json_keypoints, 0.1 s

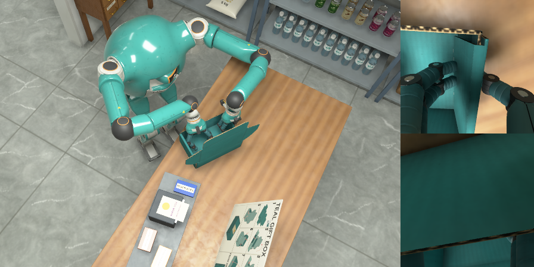R 518 -41 23, 48 -4 -88, 25 96 9, 40, tips 0 -27 145, 12 30 147, -12 28 147. L 515 117 36, 0 0 -100, 10 100 0, 20, tips 0 17 144, 12 -20 146, -12 -20 146. Base. Camera 1065 -498 1572, -35 28 -89, 57 82 4
{"right": {"points": [460.2, -36.8, 127.9, 510.4, -70.0, 19.9, 525.0, -12.6, 25.4], "thumb": [0.0, -27.5, 145.3], "index": [11.5, 30.4, 146.9], "middle": [-11.5, 27.9, 146.6]}, "left": {"points": [514.3, 117.0, 155.9, 516.7, 136.3, 35.8, 512.9, 96.8, 35.9], "thumb": [0.0, 16.6, 143.9], "index": [11.5, -20.1, 145.9], "middle": [-11.5, -20.3, 146.2]}, "base": [0.0, 0.0, 0.000]}

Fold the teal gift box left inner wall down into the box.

{"right": {"points": [461.9, -37.4, 119.9, 509.6, -76.4, 11.3, 526.9, -9.5, 17.0], "thumb": [0.0, -35.4, 146.4], "index": [11.5, 35.5, 148.9], "middle": [-11.5, 27.2, 146.5]}, "left": {"points": [516.5, 125.1, 154.1, 517.4, 131.6, 33.6, 515.0, 106.9, 34.8], "thumb": [0.0, 2.0, 137.3], "index": [11.5, -7.2, 141.9], "middle": [-11.5, -7.6, 142.5]}}
